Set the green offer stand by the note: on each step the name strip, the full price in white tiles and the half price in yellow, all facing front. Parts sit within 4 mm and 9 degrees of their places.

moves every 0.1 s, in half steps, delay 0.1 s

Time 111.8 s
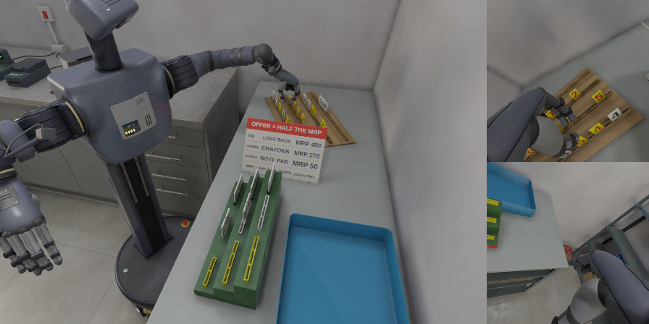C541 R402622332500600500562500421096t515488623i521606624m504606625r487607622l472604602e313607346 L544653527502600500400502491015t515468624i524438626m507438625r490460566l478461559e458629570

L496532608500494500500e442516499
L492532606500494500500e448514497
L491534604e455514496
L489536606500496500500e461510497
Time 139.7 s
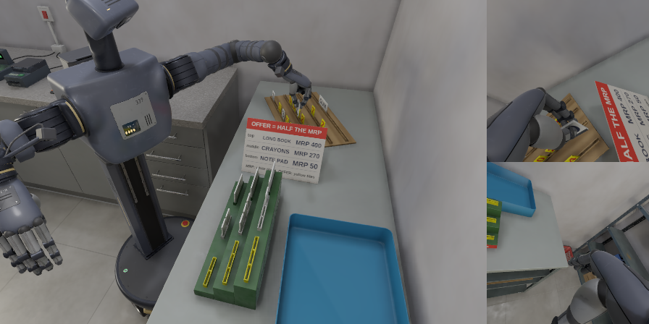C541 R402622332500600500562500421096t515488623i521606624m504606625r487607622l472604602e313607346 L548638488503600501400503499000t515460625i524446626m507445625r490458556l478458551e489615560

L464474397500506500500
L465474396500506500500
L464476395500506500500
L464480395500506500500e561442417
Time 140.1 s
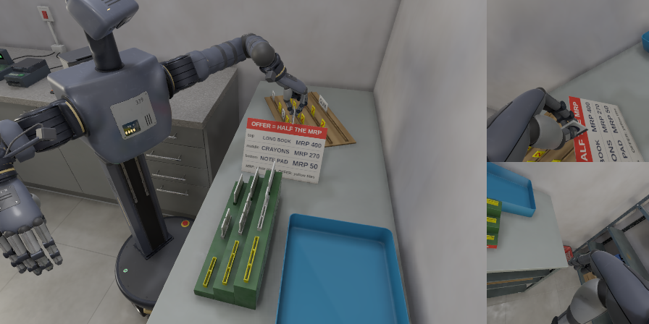C541 R402622332500600500562500421096t515488623i521606624m504606625r487607622l472604602e313607346 L540632465504600500400504503000t515460625i524446626m507445625r490458556l478458551e504604547

L462482396498506501500
L462480396497506500500
L462484396500508500500
L464488395500506500500
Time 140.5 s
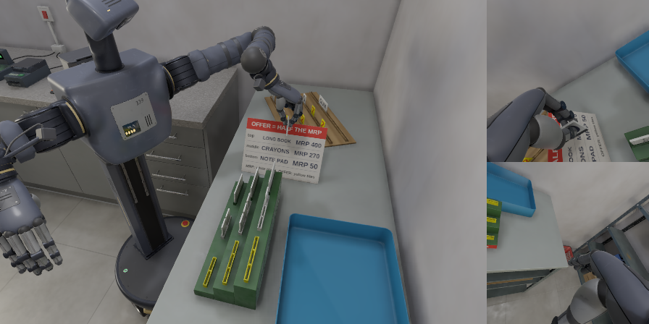C541 R402622332500600500562500421096t515488623i521606624m504606625r487607622l472604602e313607346 L532628443504600500400504508000t515460625i524446626m507445625r490458556l478458551e516592528

L464492395500506500500e525458390
L463494393499506498500e515460391
L463494393499506498500e508470389
L461496394498506501500e501476389
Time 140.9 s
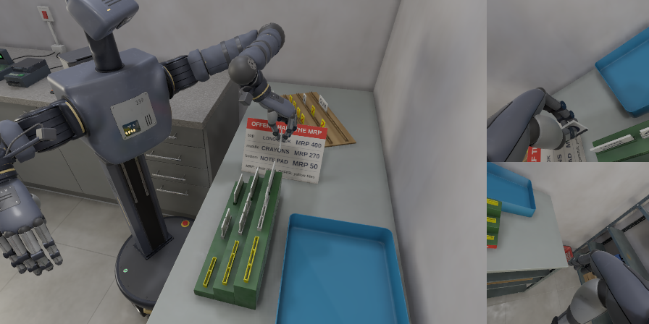C541 R402622332500600500562500421096t515488623i521606624m504606625r487607622l472604602e313607346 L525627420504600500401504512000t515460625i524446626m507445625r490458556l478458551e522583504

L462498396498506501500e494480393
L464504397499506498500e488488395
L467524405499506498500e487502404
L472554419499506498500e490518420
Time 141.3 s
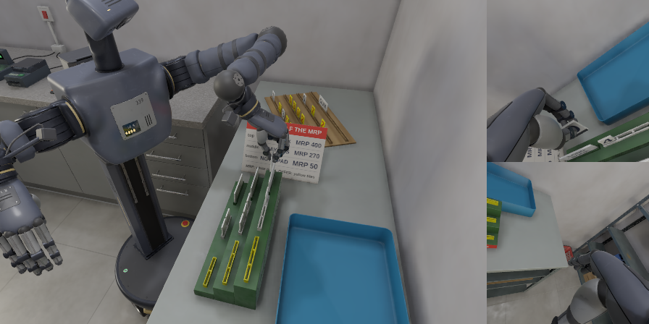C541 R402622332500600500562500421096t515488623i521606624m504606625r487607622l472604602e313607346 L516627398504600500401504516000t515460625i524446626m507445625r490458556l478458551e521579480

L480582441500506500500e498534442
L487600466497506500500e503548461
L494596484497506500500e506548476
L499580496e507538489
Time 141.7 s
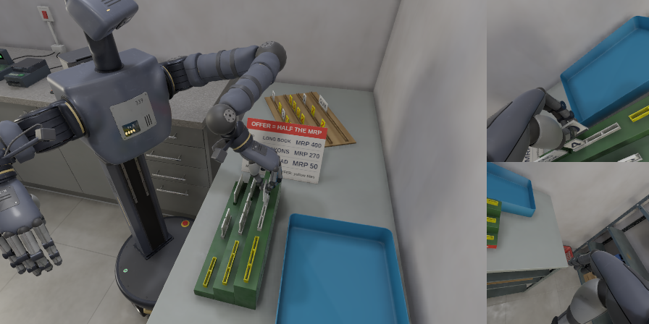C541 R402622332500600500562500421096t515488623i521606624m504606625r487607622l472604602e313607346 L512645387504600499402504520000t515460625i524446626m507445625r490458556l478458551e519585466

L500552500
L498524501
hold
hold
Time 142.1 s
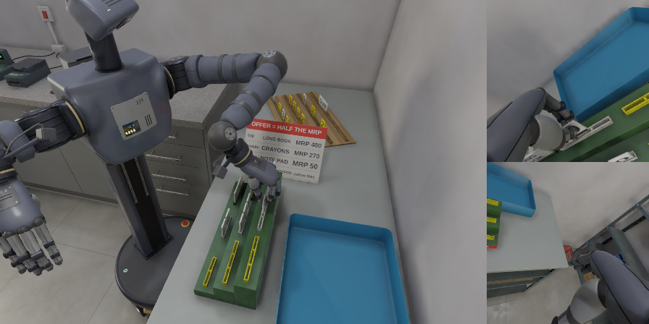C541 R402622332500600500562500421096t515488623i521606624m504606625r487607622l472604602e313607346 L512654386504600499402505521000t515460625i524446626m507445625r490458556l478458551e520591464

hold
L498502501
L497504500500500497500
L497506500
L498510501
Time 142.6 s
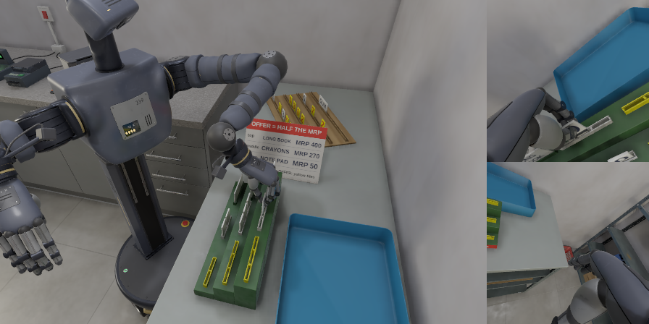C541 R402622332500600500562500421096t515488623i521606624m504606625r487607622l472604602e313607346 L512655387506600499402506521000t515460625i524446626m507445625r490458556l478458551e520591464

L501512502
L501512502
L500510500
L500510500
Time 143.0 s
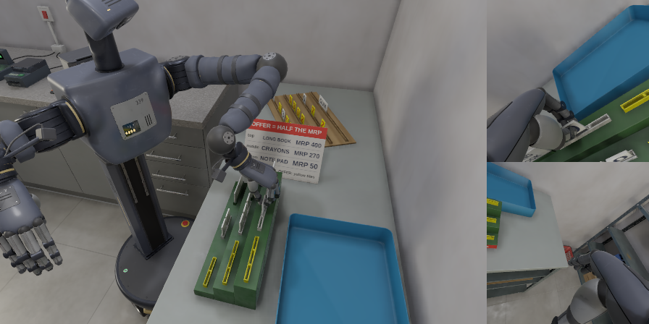C541 R402622332500600500562500421096t515488623i521606624m504606625r487607622l472604602e313607346 L512657387506600499402506521000t515460625i524446626m507445625r490458556l478458551e520593463

L500510500
hold
hold
hold
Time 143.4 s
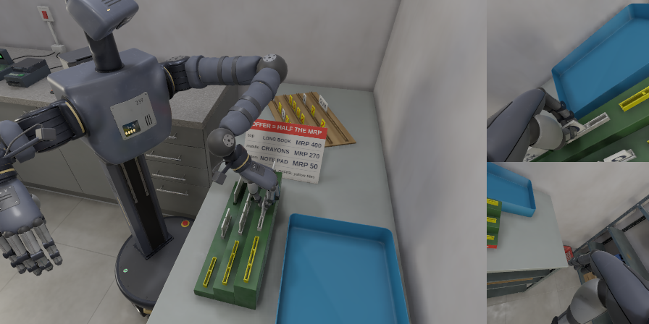C541 R402622332500600500562500421096t515488623i521606624m504606625r487607622l472604602e313607346 L512659387506600499402506521000t515460625i524446626m507445625r490458556l478458551e520594463

L500502500t502492497i499505498m499504498
Lt500499500i500501500m500501500
L500502500t500501500i500498500m500499500
Lt500502500i500497500m500497500
Lt500503500i500496500m500496500
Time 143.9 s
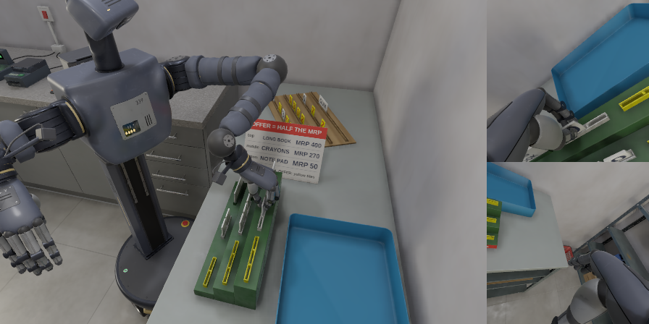C541 R402622332500600500562500421096t515488623i521606624m504606625r487607622l472604602e313607346 L512659387506600499402506521002t515461625i524445626m507444626r490458556l478458551e520594463

Lt500507500i500494500m500493500r500501502l500501501
Lm500496500r500501504l500501504
Ll500501503
Lr500501506l501501505
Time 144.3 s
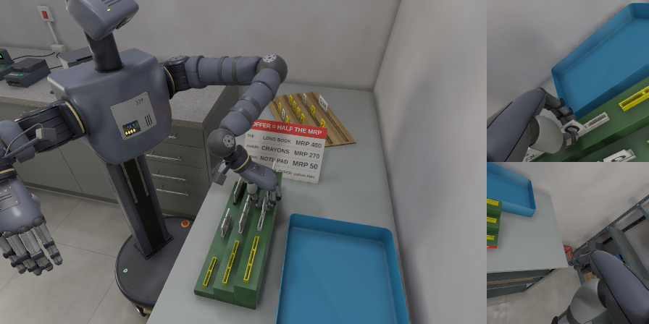C541 R402622332500600500562500421096t515488623i521606624m504606625r487607622l472604602e313607346 L512659387506600499402506521014t515467625i524439626m507438625r490459558l478459552e520594463

L500496500
L500472500r500501505l500500503
L500444503r500500502l500500502
L502418512500498500500r500500502e497454521
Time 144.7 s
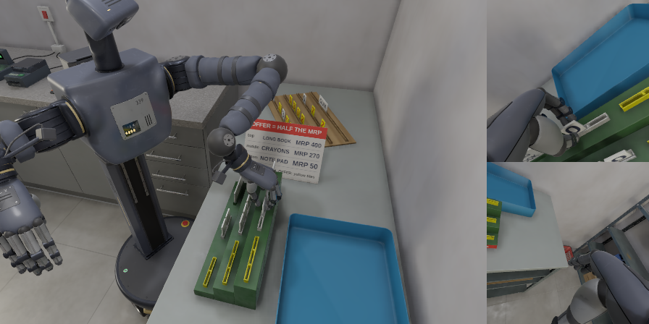C541 R402622332500600500562500421096t515488623i521606624m504606625r487607622l472604602e313607346 L512657387506600499402506521015t515469625i524438626m507438625r490460564l478460557e520593463

L508406525500496500500
L517418551500494500500l501500501
L526444580500494500500
L533472598501494502500l500501501
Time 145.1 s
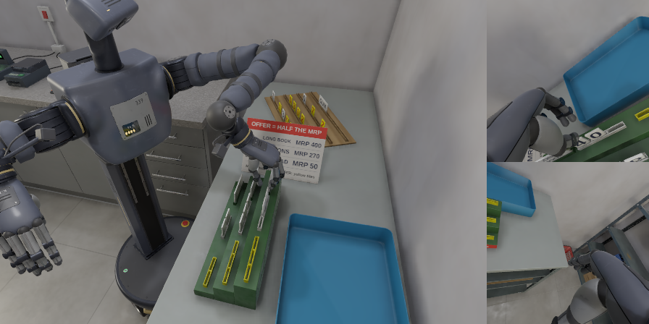C541 R402622332500600500562500421096t515488623i521606624m504606625r487607622l472604602e313607346 L514639392506600499402506519015t515469625i524438626m507438625r490460566l478460559e520584471

L535494607501494502500e512502608
L535504607501494502500e507510611
L532506606500494500500e500516615
L531506605500494500500
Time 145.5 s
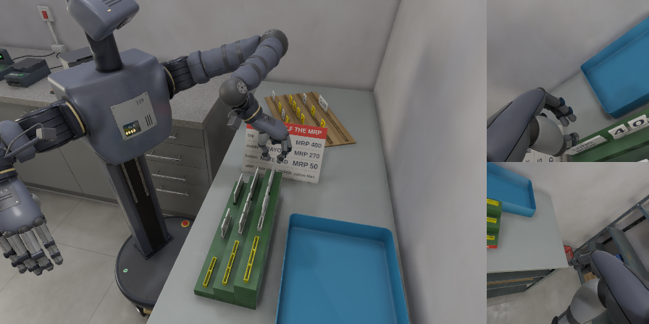C541 R402622332500600500562500421096t515488623i521606624m504606625r487607622l472604602e313607346 L521636414505600499401505514015t515469625i524438626m507438625r490460566l478461560e523585493

L533508605501494502500
L535510607501494502500
L535510607501494502500
L532510606501494502500
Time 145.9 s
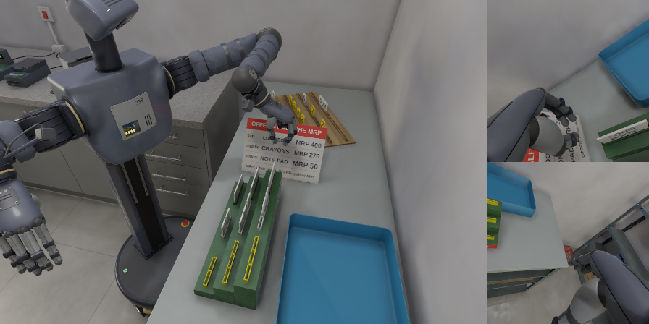C541 R402622332500600500562500421096t515488623i521606624m504606625r487607622l472604602e313607346 L528638436505600499401505510015t515469625i524438626m507438625r490460566l478461560e520591518

L532510604
L532510604500494500500
L533512605500494500500
L532514606501494502500
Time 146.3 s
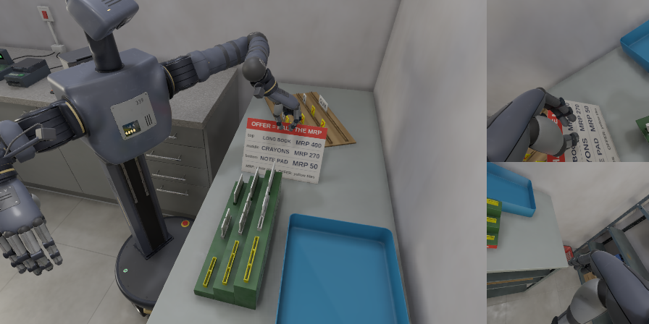C541 R402622332500600500562500421096t515488623i521606624m504606625r487607622l472604602e313607346 L535640459504600499400504506015t515469625i524438626m507438625r490460566l478461560e509602542

L532514606503494500500
L533514605502494499500e418554564
L533516605500494500500e421556548
L533516605500494500500
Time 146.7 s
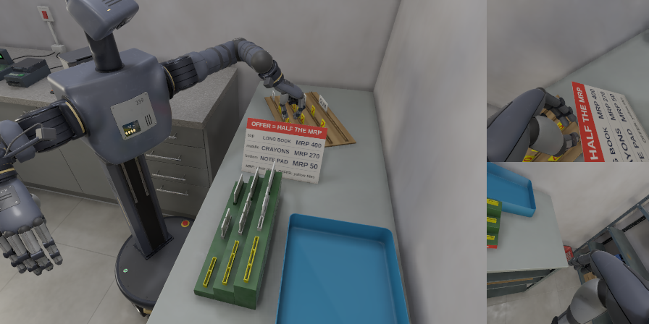C541 R402622332500600500562500421096t515488623i521606624m504606625r487607622l472604602e313607346 L542643481504600500400504502015t515469625i524438626m507438625r490460566l478461560e492613558

L532518604500494500500
L532520604500494500500
L532520604500494500500e440532519
L533520605500494500500
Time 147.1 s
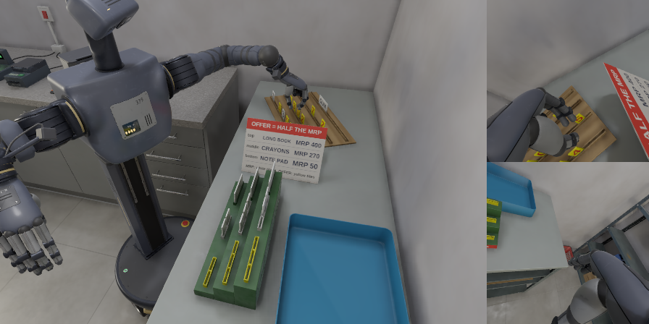C541 R402622332500600500562500421096t515488623i521606624m504606625r487607622l472604602e313607346 L549647504503600499400503498015t515469625i524438626m507438625r490460566l478461560e476622566

L533520605500494500500
L532522604503494500500e467514507
L532524604503494500500e473514505
L532524604500494500500e477510504
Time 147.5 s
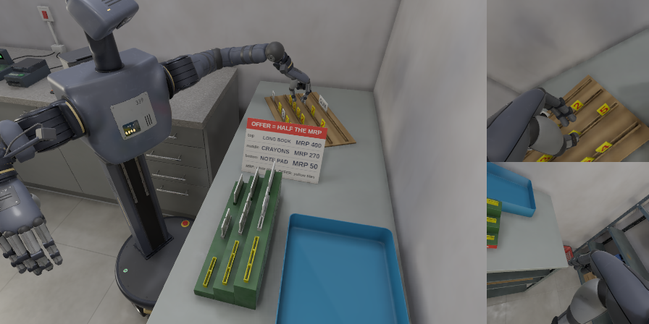C541 R402622332500600500562500421096t515488623i521606624m504606625r487607622l472604602e313607346 L556652526502600500400502494015t515469625i524438626m507438625r490460566l478461560e466626568

L532524604500494500500e484506503
L532526604500494500500e493506501
L531526602502494499500e502504499
L531528602502494499500e506502498
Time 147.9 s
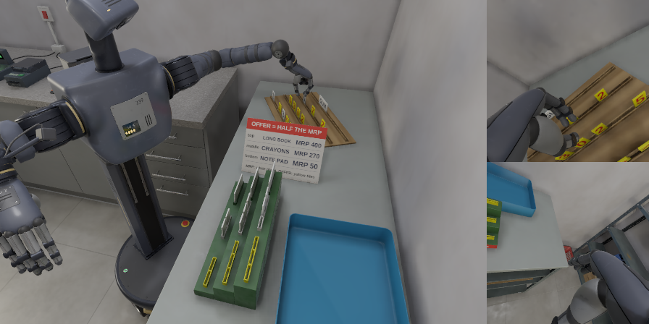C541 R402622332500600500562500421096t515488623i521606624m504606625r487607622l472604602e313607346 L563657548502600500401502490015t515469625i524438626m507438625r490460566l478461560e463628569

L532528601500494500500e515500496
L532530601500494500500
L532530601502494499500
L530536598503494500500
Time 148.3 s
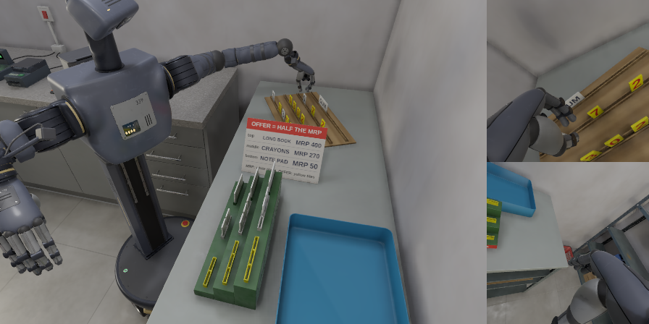C541 R402622332500600500562500421096t515488623i521606624m504606625r487607622l472604602e313607346 L570663570501600499401501486015t515469625i524438626m507438625r490460566l478461560e466628568

L528542589501494502500
L521548563
L514546535502498499500e521512488
L504530515
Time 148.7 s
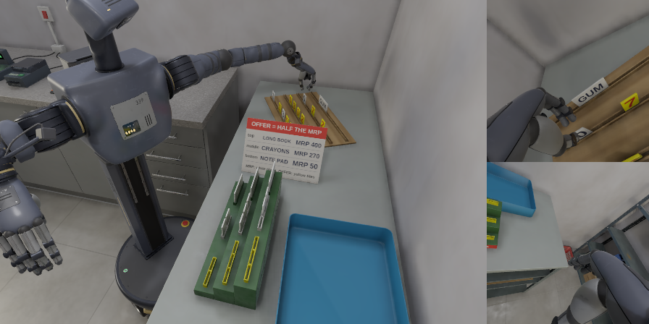C541 R402622332500600500562500421096t515488623i521606624m504606625r487607622l472604602e313607346 L576672588500600500402500482015t515469625i524438626m507438625r490460566l478461560e475626565

hold
hold
hold
hold
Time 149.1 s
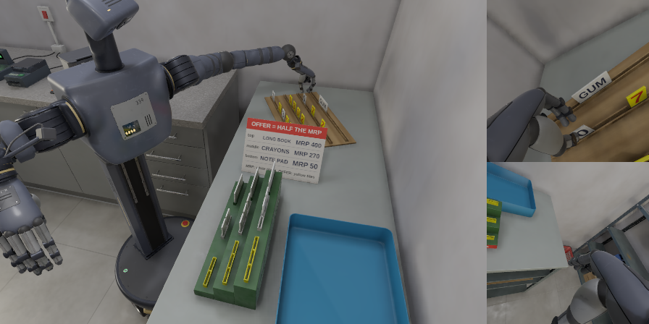C541 R402622332500600500562500421096t515488623i521606624m504606625r487607622l472604602e313607346 L576676590501600500402501482015t515469625i524438626m507438625r490460566l478461560e476628565

hold
L502502499
hold
hold
hold
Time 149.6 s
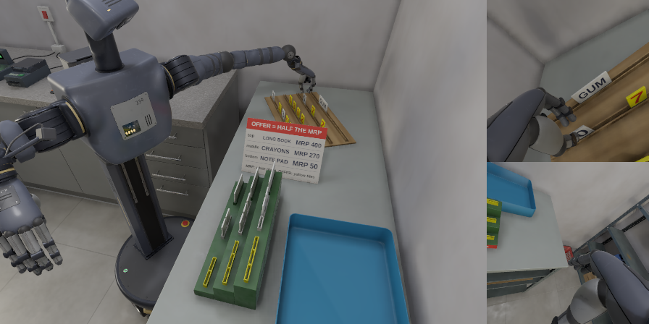C541 R402622332500600500562500421096t515488623i521606624m504606625r487607622l472604602e313607346 L576676590501600500402501482015t515469625i524438626m507438625r490460566l478461560e476628565

L502516499499500498500
L502534499
L500542500
L501536502t500494500i500506500m500505500
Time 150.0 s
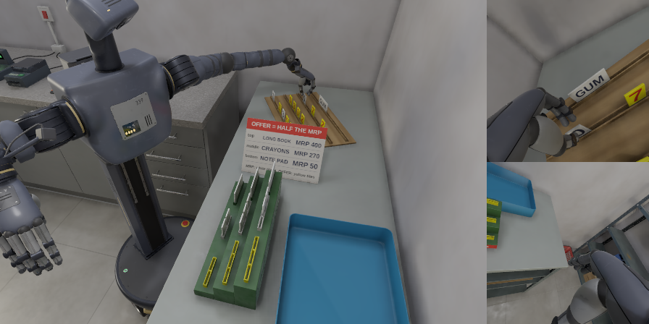C541 R402622332500600500562500421096t515488623i521606624m504606625r487607622l472604602e313607346 L577681590502600500402502482015t515469625i524438626m507438625r490460566l478461560e476629564

L500522500t500493500i500507500
L500510500t500493499i500507499m500506499
Lt500493499i500507499m500506499
Lm500505500
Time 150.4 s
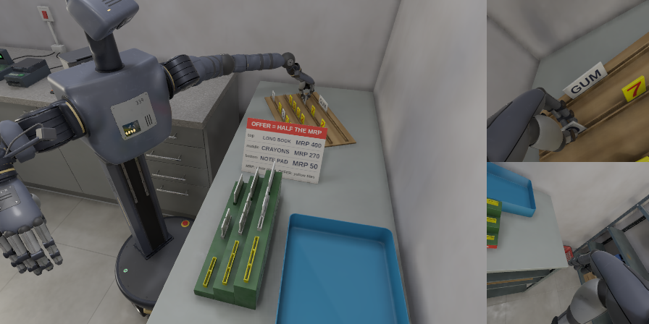C541 R402622332500600500562500421096t515488623i521606624m504606625r487607622l472604602e313607346 L577685590502600500402501482002t515462625i524445626m507444625r490460566l478461560e476630564

Lt500499499i499501499m499500500
Lt501493497i498503498m499501498r500500499l501500499
L500498500t502487495i498505497m499504497r500500497l501500497
L499482498t502485494i499507497m500506497
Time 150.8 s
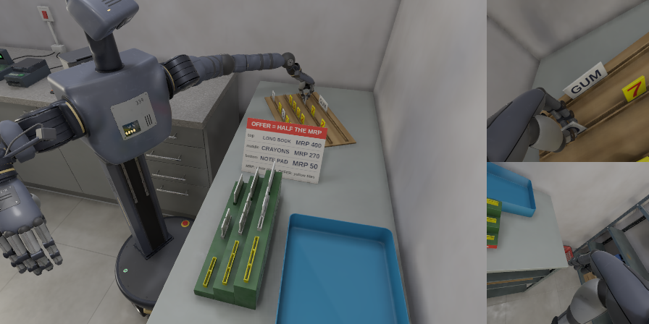C541 R402622332500600500562500421096t515488623i521606624m504606625r487607622l472604602e313607346 L577685590502600500402502482001t515461624i523446625m506445625r490460566l479461559e477630564

L499462496t502486495r500500497l501500497
L492442478r500500497l501499497
L486428455500502500500i498507498r500500497
L476432428500504500500r500500497l500500498e460498515
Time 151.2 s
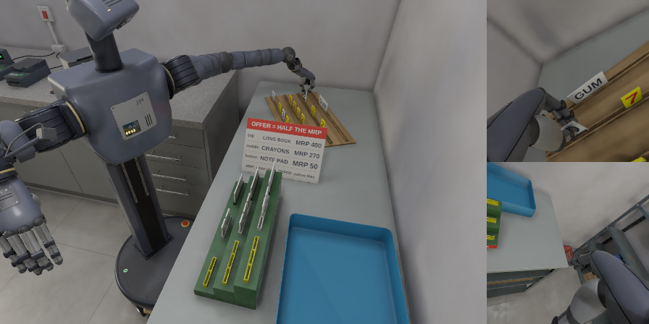C541 R402622332500600500562500421096t515488623i521606624m504606625r487607622l472604602e313607346 L576676587502600500402502482000t515460624i524446625m507445625r490460561l479461555e475628565

L472444411500506500500r500500497l500500498
L470454402500506500500
L471458399500506500500
L471460399r500499498l500499499e483502504
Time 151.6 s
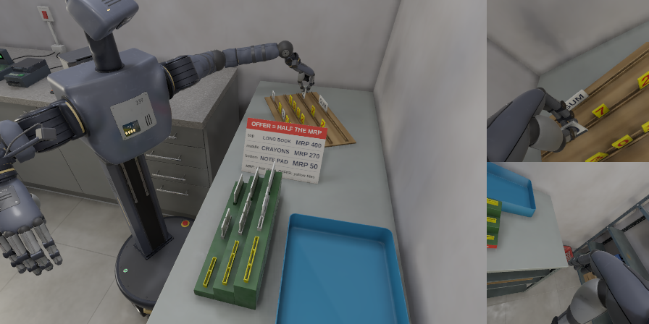C541 R402622332500600500562500421096t515488623i521606624m504606625r487607622l472604602e313607346 L570664568503600501401503486000t515460624i524446625m507445625r491460558l479460553e466627568

L469460398498506501500e488504502
L469462398e496500501
L469464398498506501500r499499499l500499499e501494502
L469464395498506501500e514492498
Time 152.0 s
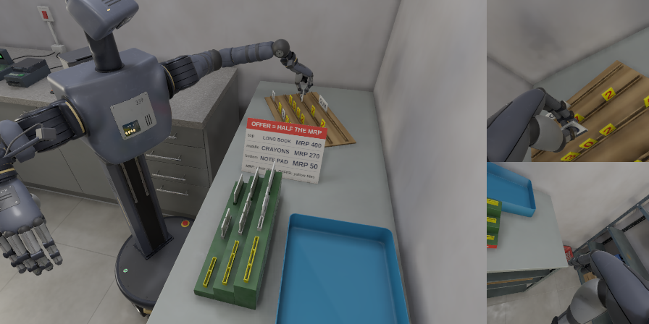C541 R402622332500600500562500421096t515488623i521606624m504606625r487607622l472604602e313607346 L563656547503600501401503489000t515460624i524446625m507445625r491459557l479459552e463627569

L468464396498506501500e519492497
L469464398498506501500r500498499e527486495
L471466397498506501500e532488494
L469468395500506500500e544484490
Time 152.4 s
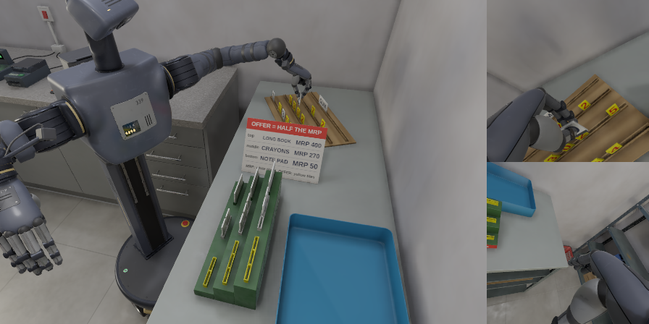C541 R402622332500600500562500421096t515488623i521606624m504606625r487607622l472604602e313607346 L557648525503600500400503493000t515460624i524446625m507445625r490458556l478459551e467625568

L468468396500506500500e549480487
L468468396498506501500e556474482
L468470396498506501500e563470476
L468472396500506500500
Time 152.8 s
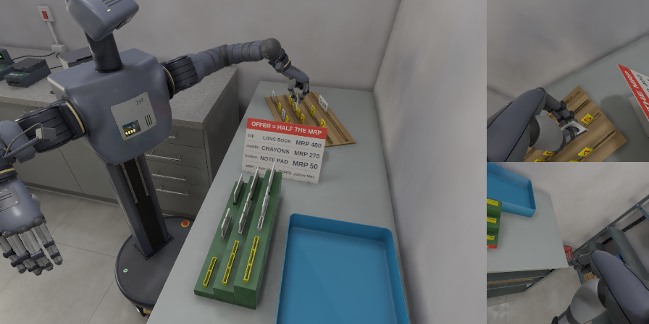C541 R402622332500600500562500421096t515488623i521606624m504606625r487607622l472604602e313607346 L550641503504600500400504497000t515460624i524446625m507445625r490457556l478459551e477621566

L468474396500506500500
L469474395
L469476395498504501500t501487496
L469476395500506500500
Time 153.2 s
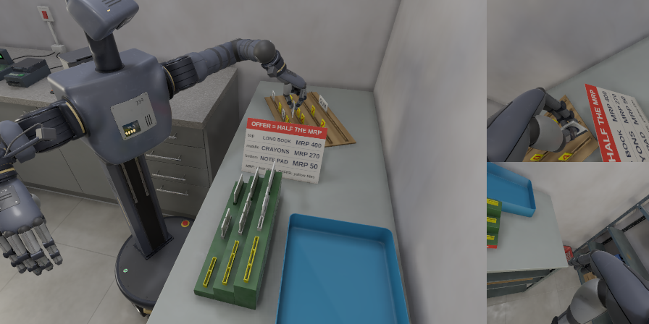C541 R402622332500600500562500421096t515488623i521606624m504606625r487607622l472604602e313607346 L543636481504600500400504500000t515460624i524446625m507445625r490457556l478459551e492613558

L467478395500506500500
L467480395500506500500e570442418
L468482394498506501500
L468482394500506500500
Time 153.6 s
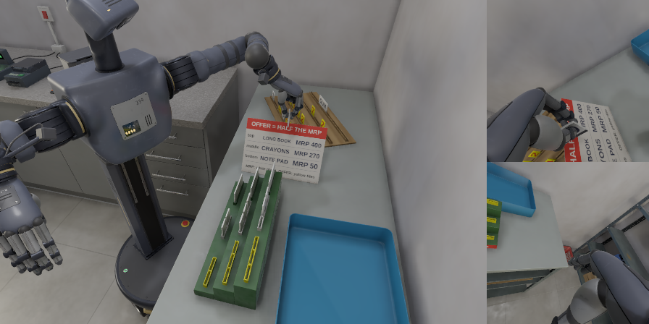C541 R402622332500600500562500421096t515488623i521606624m504606625r487607622l472604602e313607346 L536631459504600500400504505000t515460624i524446625m507445625r490457556l478459551e508601542

L467486395500506500500
L468486394
L468488394498504501500e531456391
L467490392497506500500e521458391
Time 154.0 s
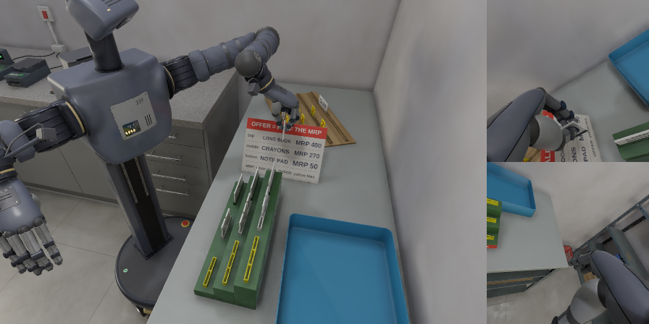C541 R402622332500600500562500421096t515488623i521606624m504606625r487607622l472604602e313607346 L529628436504600500400504508000t515460624i524446625m507445625r490457556l478459551e519590520

L465492393499506498500
L467494395500506500500
L467496395500506500500
L467496392499506498500e491480393
